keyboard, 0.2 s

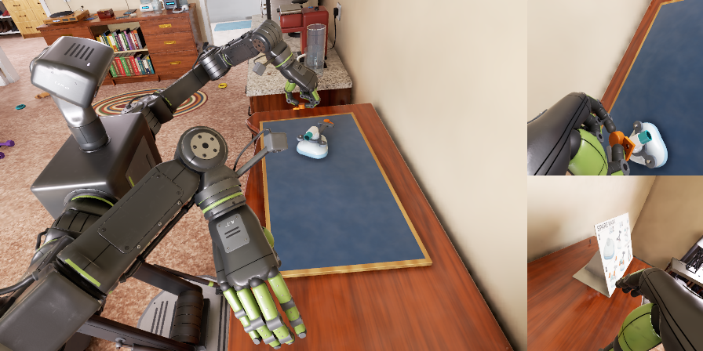R -7 401 212, 35 93 -13, 19 -20 -96, 96, tips 15 -12 123, 21 106 124, 4 106 125, -13 107 122, -28 104 102. L 76 453 823, 0 98 21, -91 -8 40, 8, tips 18 -30 107, 18 -62 108, 6 -44 66, -10 -42 59, -22 -41 53. Base. Camera 1619, -6 66 75, 100 9 0

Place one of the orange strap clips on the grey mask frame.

L> d19 f3 w4 i2 q15 j2 x8 thumb 0 -2 -1 index 0 1 -1 middle 0 0 -1 ring 0 -1 -1 little 0 -1 -1
